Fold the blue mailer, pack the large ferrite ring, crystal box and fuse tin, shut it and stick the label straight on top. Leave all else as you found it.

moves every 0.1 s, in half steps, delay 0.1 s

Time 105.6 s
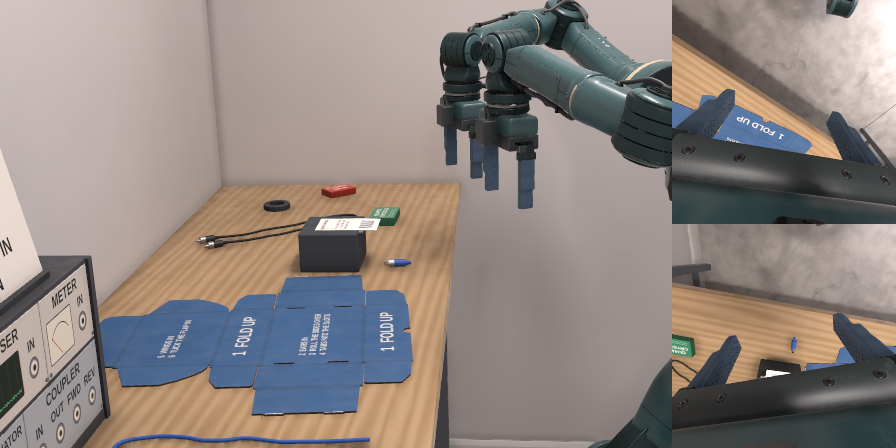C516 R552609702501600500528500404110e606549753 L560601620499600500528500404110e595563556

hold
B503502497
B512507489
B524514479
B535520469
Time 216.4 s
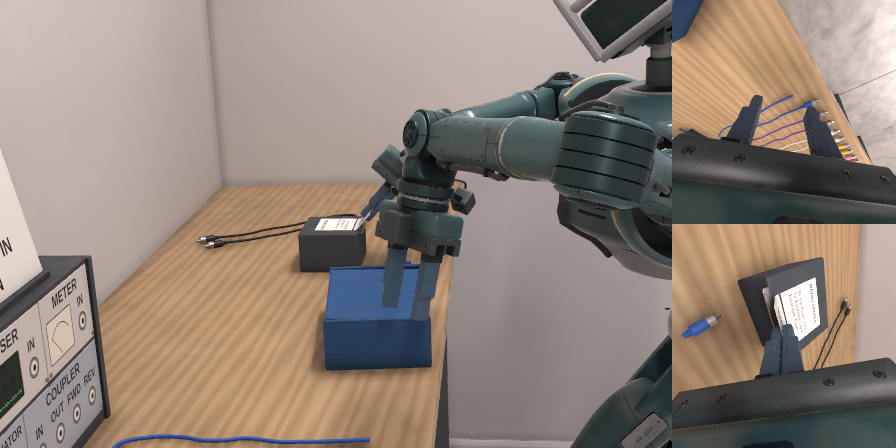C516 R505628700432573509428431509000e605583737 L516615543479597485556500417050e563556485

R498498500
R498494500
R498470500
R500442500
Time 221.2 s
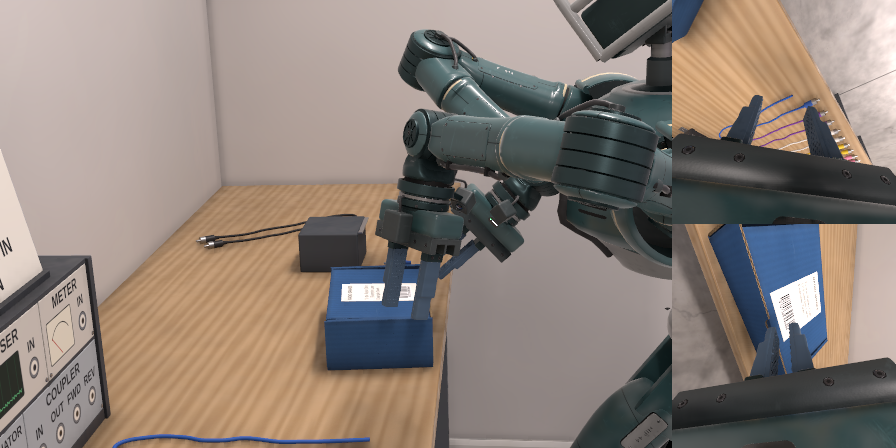C516 R531624609426567501433426500014e535553664 L516615543479597485556500417050e563556485

hold
R498500500500500500500
R494498501502500498486
R470490500502500488500
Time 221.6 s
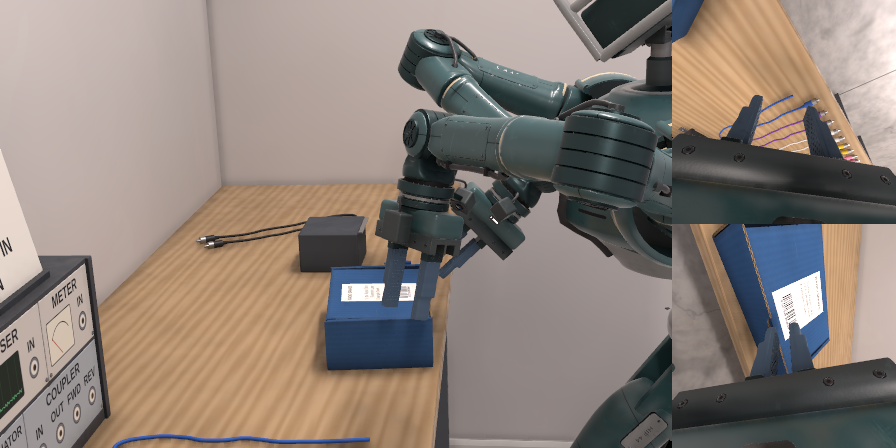C516 R531624609427568501432427500011e535553665 L516615543479597485556500417050e563556485

R445486500501500476500
R442506502498500470500
R452532501498500474500
R470548500500500486500
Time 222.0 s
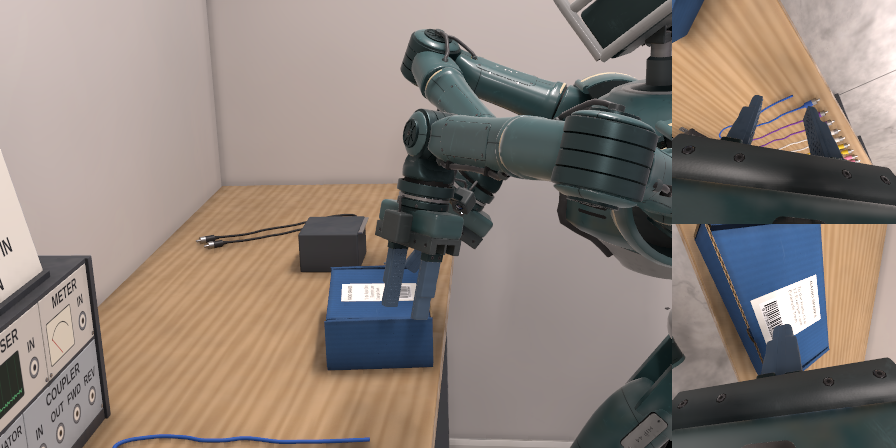C516 R519626609442581501419442500000e536556678 L516615543479597485556500417050e563556485

R488548500
R498530500
R500508500
R496490499500500498500
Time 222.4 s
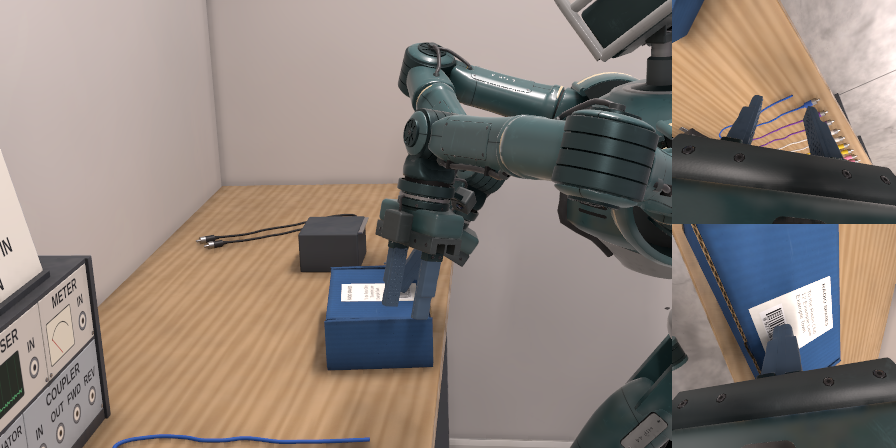C516 R518631609443582501418443500000e534559677 L517615543479597485556500417050e563556485

R486474500
R466478501
R452496501
R460518502e498508502
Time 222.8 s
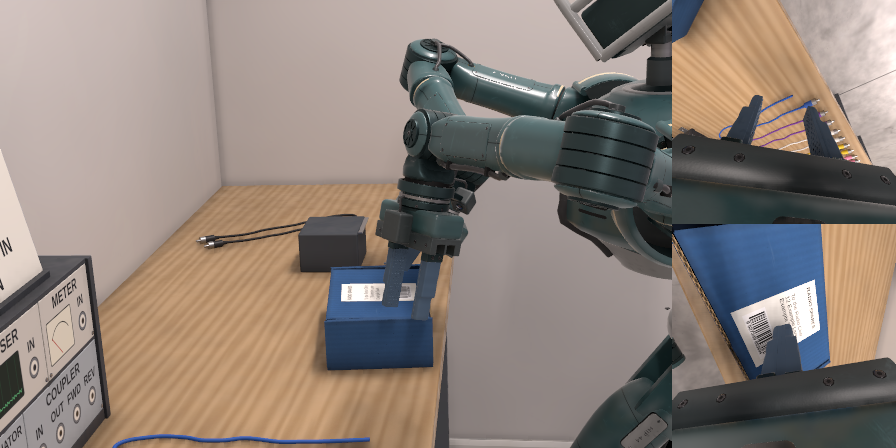C516 R511628609444583501417444500000e535559680 L517615543479597485556500417050e563556485

R480530499
R494520499
R498508500
R494492499
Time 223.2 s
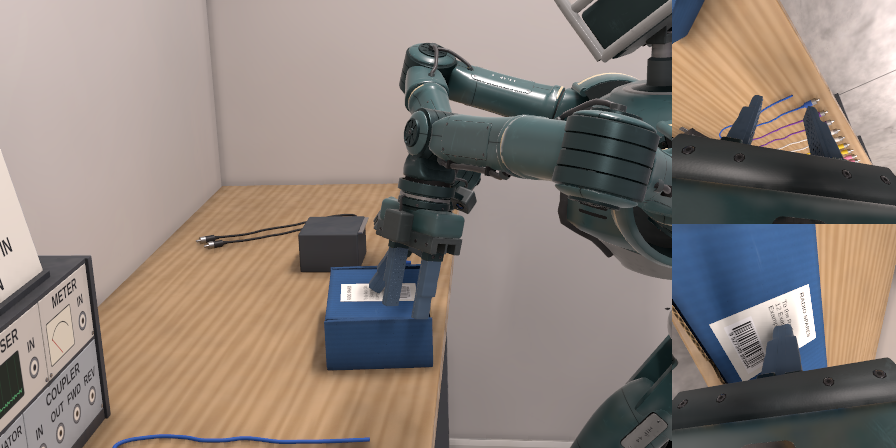C516 R508631609443582501418443500000e535560679 L517615543478597485556500417050e563556485

R484476500
R464478501
R452496501
R464520499
